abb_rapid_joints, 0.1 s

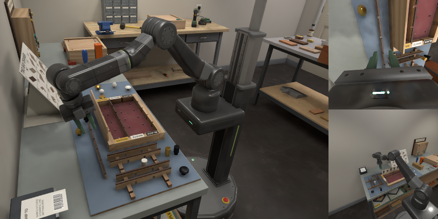R joints -16 61 38 5 96 108, 691 133 121, -27 1 -96, -96 3 27, 31. Torso joints 476. Base. Camera 781 896 660, -40 -75 -52, -90 44 6
MoveAbsJ [-16.0,61.0,38.0,4.8,96.0,107.7], vmax, fine, tool0;
g_MoveTo 31.4;
Set_torso [475.8];
Set_base [0.0,0.0,0.0];

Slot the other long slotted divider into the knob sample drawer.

MoveAbsJ [-16.1,62.6,37.4,5.2,95.0,107.7], vmax, fine, tool0;
Set_base [0.0,0.2,0.0];
